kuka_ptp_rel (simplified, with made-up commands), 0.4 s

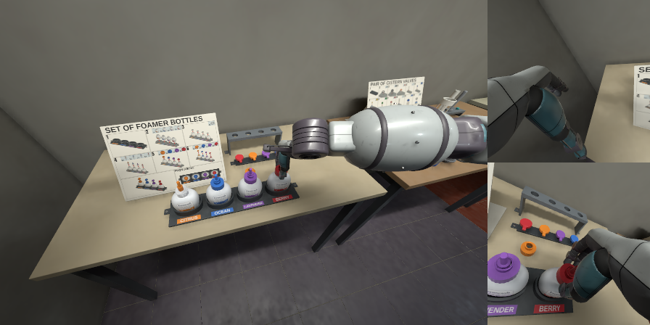R joints 115 68 -98 134 45 -83 93, 602 -272 124, 0 2 -100, 93 -36 -1, 40, tips 22 28 153, 34 88 155, 9 88 154. L joints 5 107 41 121 77 -92 81, 604 460 402, -1 0 -100, -73 -68 1, 119, tips 21 14 152, 30 -130 154, 6 -130 154. Torso joints 438. Base. Head -14 44. Camera 215 -21 577, 70 -18 -69, -25 -97 0

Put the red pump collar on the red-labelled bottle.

R: PTP_REL {A1 0.65, A2 -11.81, A3 0.20, A4 -7.55, A5 14.68, A6 -24.13, A7 39.98}
R: GRIP(24.6)
